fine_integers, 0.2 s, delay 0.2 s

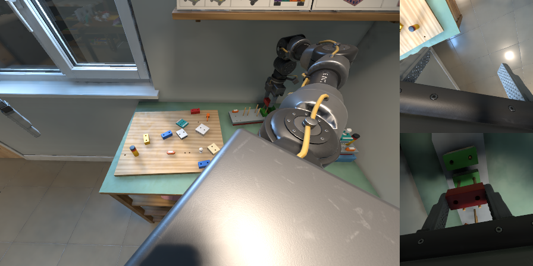R 210 -826 129, 0 0 -100, -71 70 0, 55. L 518 57 411, 0 0 -100, 0 100 0, 110. Base. Head -52 50. Camera 97 -61 662, 39 -50 -77, -79 -62 0
20973,-82575,12931,12137,-28952,28,5516,51766,5677,41095,1,-31413,-8,11000,0,0,0,-9076,8780

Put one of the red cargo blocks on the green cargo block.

20922,-82535,11152,12132,-28957,25,4916,51766,5687,41096,1,-31415,-3,11000,-2,-2,1,-9068,8780
